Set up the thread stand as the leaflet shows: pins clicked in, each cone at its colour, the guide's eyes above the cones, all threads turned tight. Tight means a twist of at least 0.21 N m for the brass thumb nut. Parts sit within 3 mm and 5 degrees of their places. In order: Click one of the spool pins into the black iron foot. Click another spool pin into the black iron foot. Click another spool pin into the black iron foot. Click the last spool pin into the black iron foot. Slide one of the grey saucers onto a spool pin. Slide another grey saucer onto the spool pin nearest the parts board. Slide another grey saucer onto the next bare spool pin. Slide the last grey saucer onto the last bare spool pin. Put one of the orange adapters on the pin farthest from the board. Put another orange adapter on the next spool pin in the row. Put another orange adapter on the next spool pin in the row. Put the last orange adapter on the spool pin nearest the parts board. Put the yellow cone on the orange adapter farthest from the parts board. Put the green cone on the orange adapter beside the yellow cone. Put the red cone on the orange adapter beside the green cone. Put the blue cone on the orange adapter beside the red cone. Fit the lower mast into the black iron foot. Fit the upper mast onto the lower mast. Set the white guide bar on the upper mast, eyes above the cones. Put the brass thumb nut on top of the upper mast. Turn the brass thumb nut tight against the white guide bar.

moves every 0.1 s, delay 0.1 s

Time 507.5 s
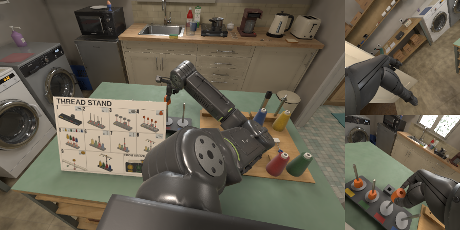C542 R492608398473596500497499600013t512521605i513557606m506536561r492534555l483533549e555592324 L397536205500600500599500484081t513510603i518411604m503410605r489410602l476412586e456498134 E420542

R501500499
hold
hold
R500503498
R500508498e502500498
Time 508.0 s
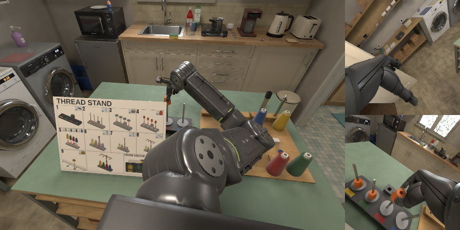C542 R492608398473596500497499600013t512521605i513557606m506536561r492534555l483533549e555592324 L397536205500600500599500484081t513510603i518411604m503410605r489410602l476412586e456498134 E420542

R500517499
R500525499
R500531499
R500533499
R500534499
